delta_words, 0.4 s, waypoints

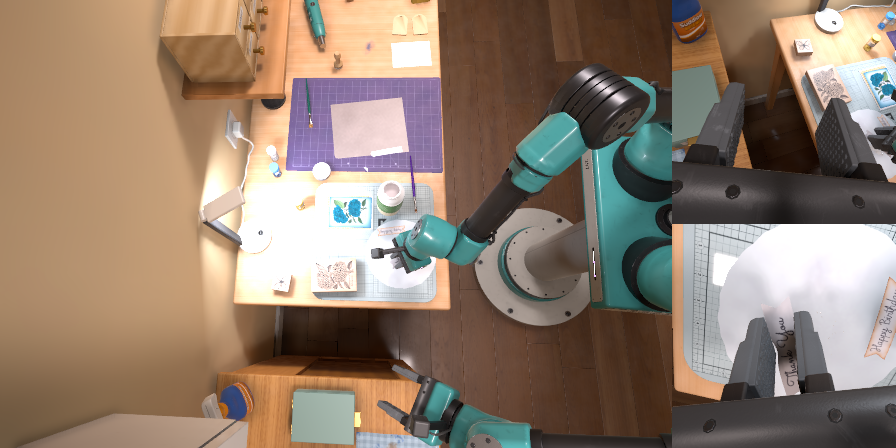R 100 1045 172, -29 95 -12, -36 1 93, 18. L 53 767 -110, -80 47 38, 43 0 90, 56. Camera 1118, -7 97 25, 100 7 0

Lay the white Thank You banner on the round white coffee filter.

R right 1 down 44 near 2 ccw 4 tipleft 1 close 1 L right 0
